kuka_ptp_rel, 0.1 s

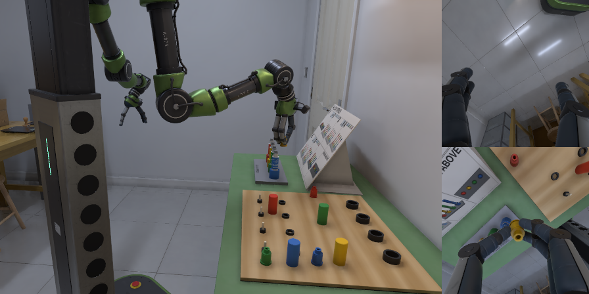R joints 30 -1 113 20 -79 149, 460 -401 179, -3 -2 -100, -100 -5 3, 11, tips 0 -14 144, 12 14 146, -12 14 146. L joints 41 32 53 -28 -115 -46, 442 593 98, 0 0 -100, -100 0 0, 126, tips 0 75 145, 12 -74 147, -12 -74 147. Torso joints 765. Base. Camera -451 -983 433, 69 68 -26, 70 -71 2

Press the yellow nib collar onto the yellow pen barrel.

R: PTP_REL {A1 -3.25, A2 1.40, A3 -1.46, A4 -1.09, A5 0.25, A6 1.45}
R: GRIP(0.0)
